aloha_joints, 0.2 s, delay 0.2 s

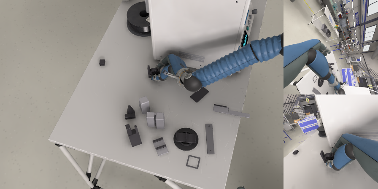R joints 85 15 51 46 52 57 -16, 1019 -374 1024, 67 4 -74, 7 -100 0, 8, tips 28 51 198, 29 96 200, 11 72 101, -19 69 90. L joints 141 61 6 141 -34 51 62, 615 261 1322, 59 -81 3, -75 -53 40, 154, tips 26 17 196, 37 -167 199, 7 -168 200, -22 -169 194. Torso joints 482. Camera 669 531 2386, 24 -48 -85, -94 -32 -9
[2.454, 1.069, 0.103, 2.469, -0.597, 0.898, 1.082, 1.00, 0.026, 0.017, 0.196, 0.037, -0.167, 0.199, 0.007, -0.168, 0.200, -0.022, -0.169, 0.194, 1.490, 0.257, 0.894, 0.811, 0.907, 0.999, -0.283, 0.05, 0.028, 0.051, 0.198, 0.029, 0.096, 0.200, 0.011, 0.072, 0.101, -0.019, 0.069, 0.090, 0.482]

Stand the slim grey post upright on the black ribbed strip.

[2.455, 1.070, 0.101, 2.470, -0.597, 0.898, 1.081, 1.00, 0.026, 0.017, 0.196, 0.037, -0.167, 0.199, 0.007, -0.168, 0.200, -0.022, -0.169, 0.194, 1.522, 0.275, 0.893, 0.858, 0.909, 1.015, -0.284, 0.00, 0.028, 0.064, 0.194, 0.031, 0.082, 0.195, 0.011, 0.072, 0.101, -0.019, 0.068, 0.090, 0.482]
